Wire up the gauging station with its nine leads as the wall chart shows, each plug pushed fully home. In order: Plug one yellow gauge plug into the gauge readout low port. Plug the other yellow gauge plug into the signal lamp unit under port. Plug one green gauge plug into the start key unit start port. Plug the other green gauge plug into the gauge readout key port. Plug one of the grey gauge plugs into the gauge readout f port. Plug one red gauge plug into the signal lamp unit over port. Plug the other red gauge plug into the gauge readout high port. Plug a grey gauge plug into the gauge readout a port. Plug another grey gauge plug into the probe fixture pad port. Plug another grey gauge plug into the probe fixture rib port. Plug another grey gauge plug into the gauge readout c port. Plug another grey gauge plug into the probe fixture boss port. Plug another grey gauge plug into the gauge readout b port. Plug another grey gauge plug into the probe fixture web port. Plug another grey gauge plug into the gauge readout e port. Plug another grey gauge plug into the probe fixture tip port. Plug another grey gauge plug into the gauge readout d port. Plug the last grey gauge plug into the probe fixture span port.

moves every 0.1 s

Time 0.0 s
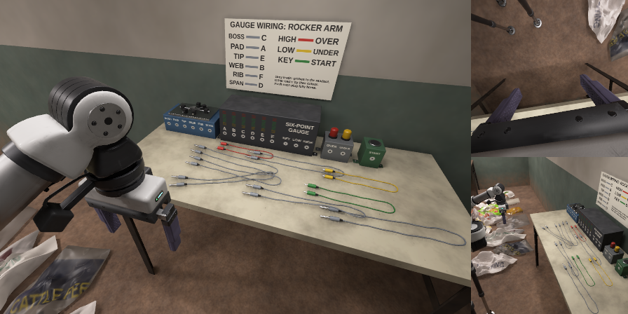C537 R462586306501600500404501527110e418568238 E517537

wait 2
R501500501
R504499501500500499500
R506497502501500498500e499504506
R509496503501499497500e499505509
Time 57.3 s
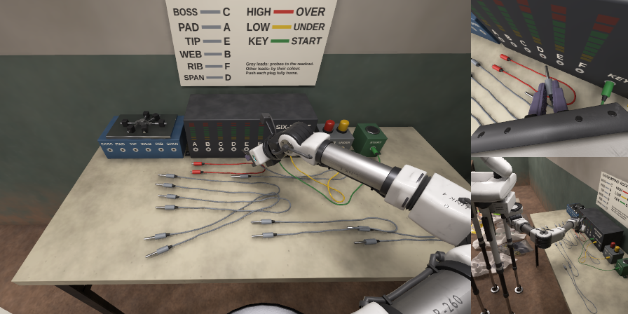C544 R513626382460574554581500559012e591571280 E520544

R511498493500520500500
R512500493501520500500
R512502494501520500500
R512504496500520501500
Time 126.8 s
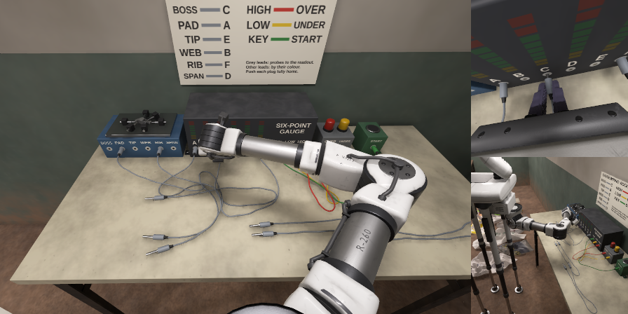C544 R488631391499578563600500501012e567577313 E520544

R500502517
R500501512
R500501510
R500501512
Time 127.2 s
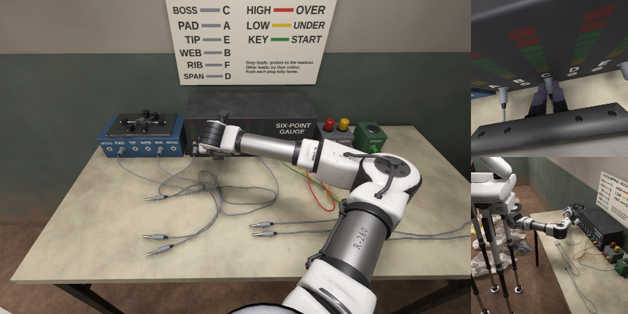C544 R488631394500578563600500501012e566578314 E520544

R500501510
R500500505
R500500503
hold
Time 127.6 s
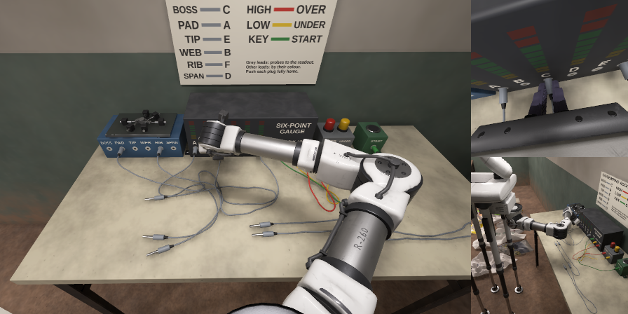C544 R488631393500578563600500501012e567577313 E520544

hold
R500500500500500500500
hold
hold
hold
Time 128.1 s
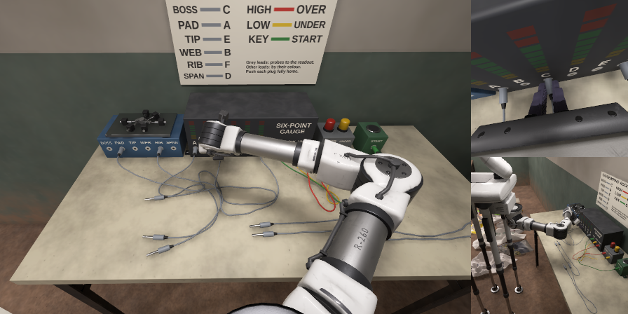C544 R488631393500578563600500501012e567578313 E520544

R500500500500500500510
hold
hold
hold
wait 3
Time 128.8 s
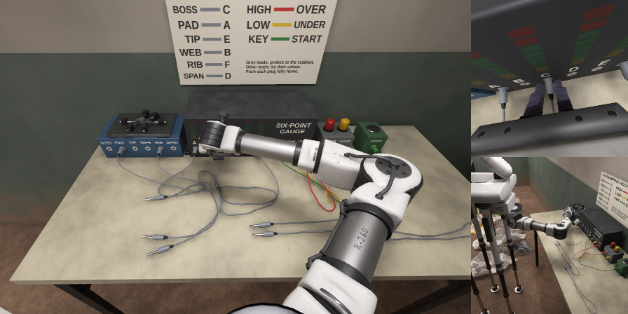C544 R488631393500578563600500501022e567578313 E520544

R499493494502498500500
R497485486502495500500
R495483481501489500500
R492488480500484500500
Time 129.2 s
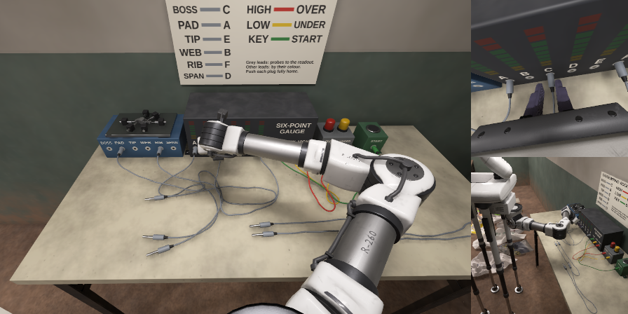C544 R488627390496576564600500506022e570575310 E520544

R489493481500481500500
R487495481500480500500
R486496481500479500500
R485497482500479500500
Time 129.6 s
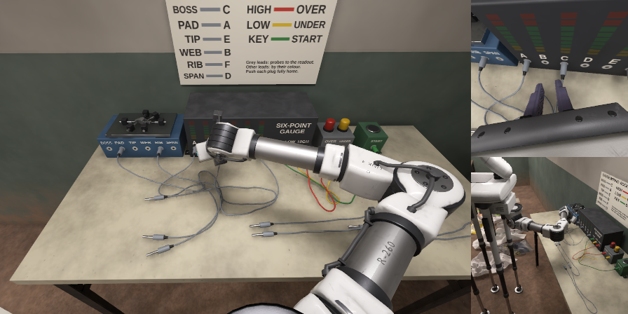C544 R482623381477576561593499536022e576574304 E520544

R485499482500480500500
R484500482500480501500
R484500482499480501500
R483500483499480500500
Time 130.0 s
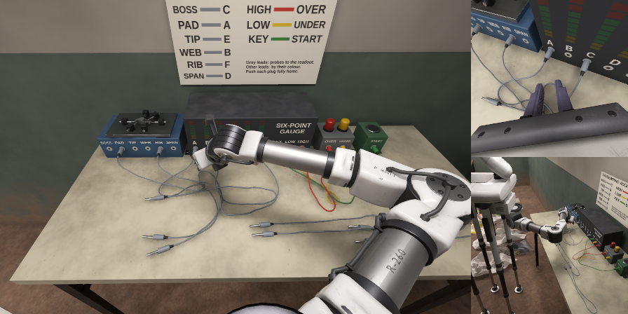C544 R477623374462575553581500559022e578574301 E520544

R483501483500480500500
R484502482500480500500
R484501482500480501500
R484501483500479501500
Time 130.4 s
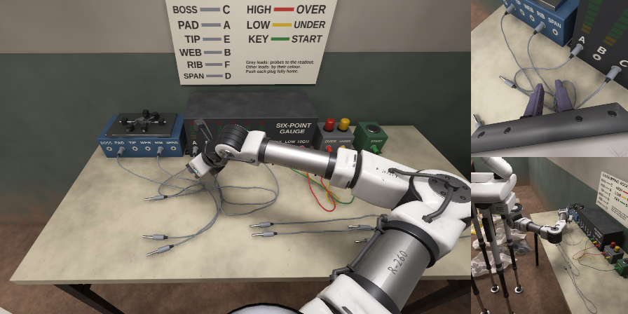C544 R469623366446575539558499581022e579575301 E520544

R484502483500479500500
R483502483500480500500
R483502483500480500500
R483503483500480500500
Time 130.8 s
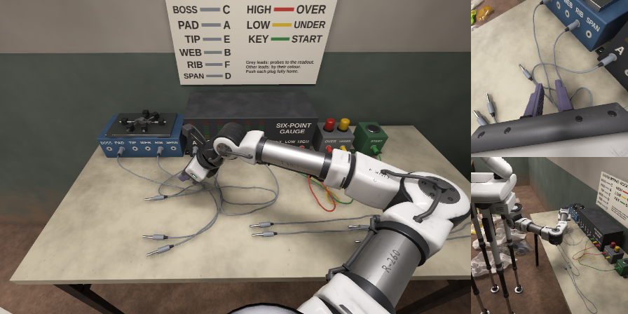C544 R462623359437575522532499595022e577578303 E520544

R484506484499480500500
R483508486499480501500
R486509490500483500500
R489510493500488500500
